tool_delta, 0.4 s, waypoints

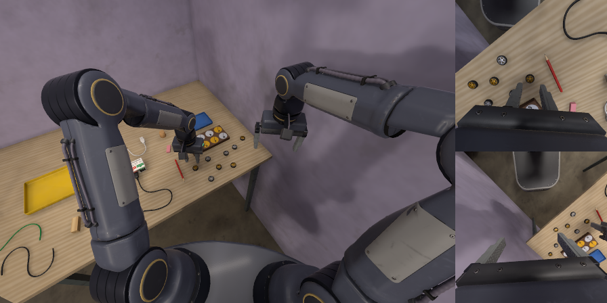R 149 465 373, 0 100 0, -99 0 11, 110. L -148 662 457, 0 100 0, -99 0 11, 36. Camera 739, 0 80 60, 100 0 0

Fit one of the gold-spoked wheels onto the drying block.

R500500500 L497496545500499500500
